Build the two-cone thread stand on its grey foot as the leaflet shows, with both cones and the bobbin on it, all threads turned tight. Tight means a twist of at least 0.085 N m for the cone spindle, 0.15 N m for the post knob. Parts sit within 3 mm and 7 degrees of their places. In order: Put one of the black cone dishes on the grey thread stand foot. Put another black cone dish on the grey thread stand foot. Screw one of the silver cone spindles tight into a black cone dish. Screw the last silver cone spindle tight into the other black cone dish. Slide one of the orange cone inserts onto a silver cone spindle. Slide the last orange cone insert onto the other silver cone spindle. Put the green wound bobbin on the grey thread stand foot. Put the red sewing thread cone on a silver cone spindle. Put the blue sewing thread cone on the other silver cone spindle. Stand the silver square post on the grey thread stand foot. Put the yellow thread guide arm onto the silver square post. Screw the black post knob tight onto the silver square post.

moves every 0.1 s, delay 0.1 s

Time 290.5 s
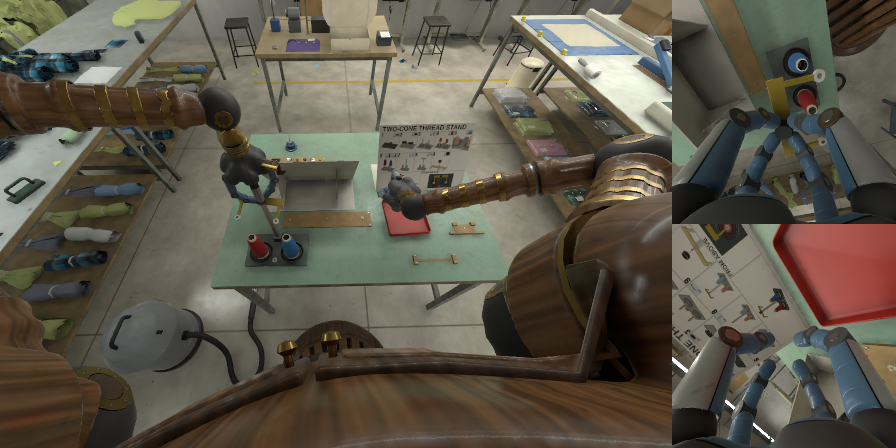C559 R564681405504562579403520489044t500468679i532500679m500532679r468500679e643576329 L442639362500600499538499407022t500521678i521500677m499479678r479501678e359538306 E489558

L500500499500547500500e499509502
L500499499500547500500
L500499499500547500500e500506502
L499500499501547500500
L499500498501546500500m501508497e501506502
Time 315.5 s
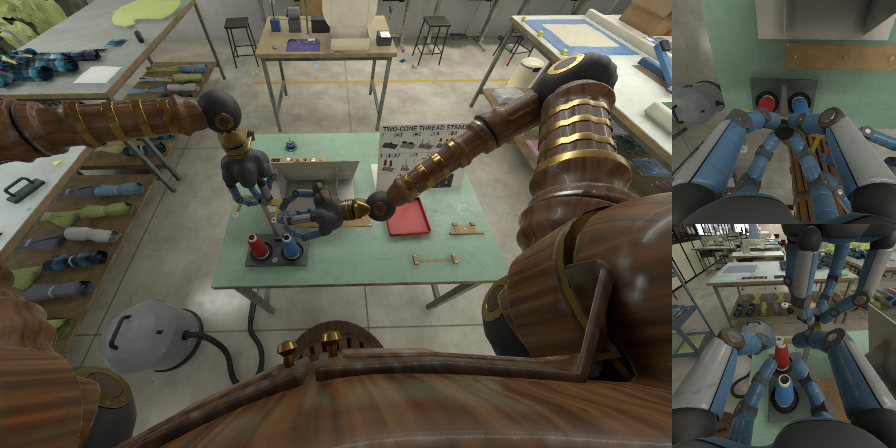C559 R465644344405531508527568568040t500471679i530500679m500530679r470500679e610556357 L443640361500600500573500568022t500521678i521501678m500479678r479500678e356552305 E489558

R490503499 L501499499500501500500t500501500i501500500m500499500r499500500e502498502
R491503499 L500499499500492500500t500502500i502500500m500498500r498500500e501496501
R493503499 L500499499500475500500t500502499i502500499m500498499r498500499
R494502499 L500499498500461500500t500504499i504500499m500496499r496500499
R496501500 L501499498500456500500t500503500i503500500m500497500r497500500e502499502
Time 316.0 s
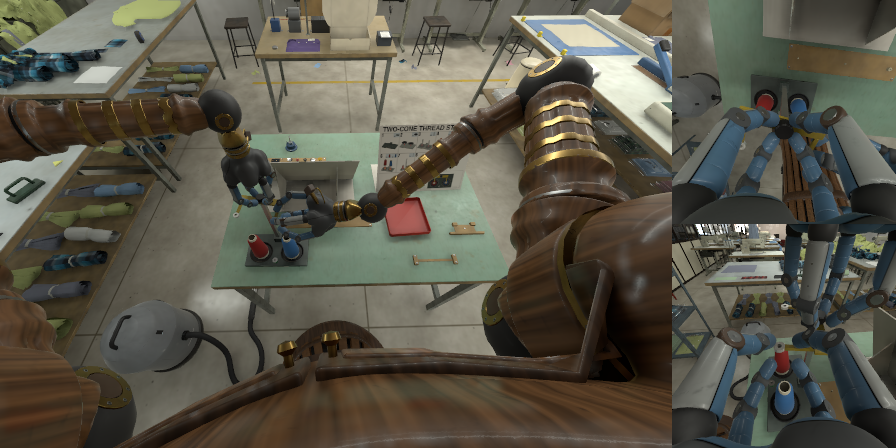C559 R460646345405531507527568569040t500471679i530500679m500530679r470500679e605557359 L443640361500600500554500584028t500524678i523500678m500477678r476500678e357551305 E489558

R498500500 L500499499500455500500i504500501m500496501r496500501
R499500499t500506500i494500500m500494500r506500500 L501499499500455501500t500502501m500497501e501499502
Rt500512500i489500500m500489500r512500500 L501500499500455501500e503496503
R500499498t500513500i488500500m500488500r513500500 L501499499500455500500i502500500
Rt500504499i493500499m500493499r507500499 L500499499500455500500m500499500r499500500e501499501
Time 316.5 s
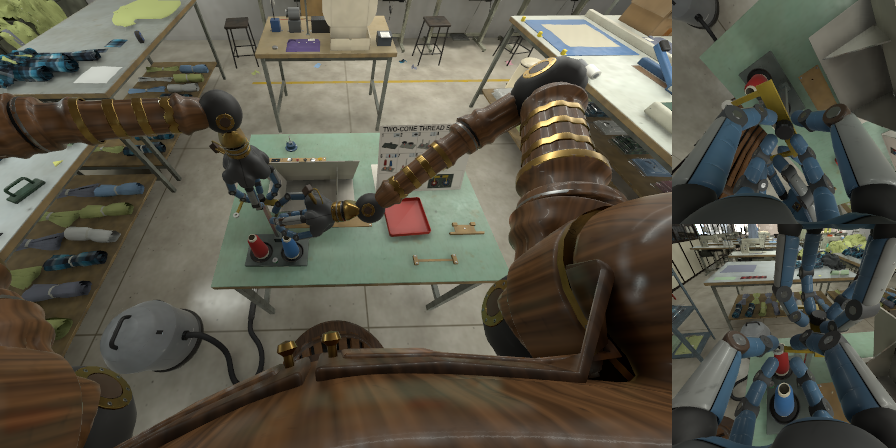C559 R459646345405531508528568568022t500480680i522500679m500522679r479500680e603558360 L443640361500600499461500592036t500528678i528500679m500472679r472500679e357549306 E489558

Rt500503497i495500496m500495496r505500496 L500499499500455500500
Rt500503496i495500495m500495495r505500495 L500499499500455500500e502499502
Ri495500496 L500499499500455501500
Rt500505498i494501497m500495498r506499497 L500499499500455501500e503497503
Rt500505498i493501497m500494498r507499497 L501500499500455500500
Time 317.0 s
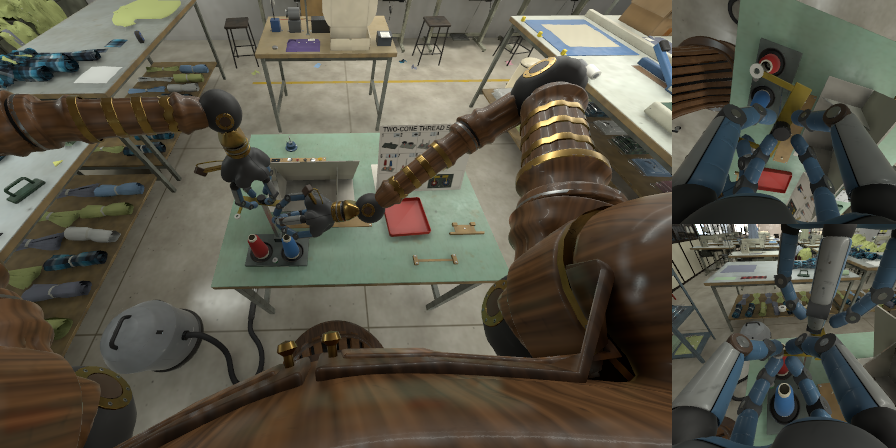C559 R459646345405531508528567568013t500483676i517499676m500516675r484501676e603558360 L443640361499600499407500537037t500528678i529500678m500471679r472500679e357548306 E489558

Rt500506498i492501497m500492497r509498496 L501499499500455500500e501498501
Ri492501497r509499496 L500499499500455500500
L500499499500455500500e503496502
L500500499500455500500
Rr508498495 L500499499500455500500
